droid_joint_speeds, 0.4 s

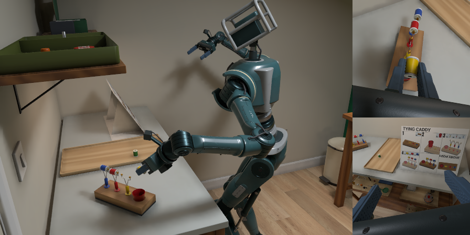R joints 65 79 -33 106 -51 66 -42, 447 -269 1235, 43 80 -42, 90 -41 16, 110. L joints 120 134 -96 88 -73 72 -52, 219 688 1008, 77 -4 -64, -5 -100 0, 20. Torso joints 400. Base. Camera -316 1412 1536, 45 -82 -36, -88 -46 -4

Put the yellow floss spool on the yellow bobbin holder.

[0.00, -0.01, 0.00, 0.00, -0.01, 0.00, 0.01, 0.00, 0.03, -0.06, -0.07, -0.04, 0.01, -0.05, 0.01, 1.00, 0.000, 0.000, 0.000, 0.000]
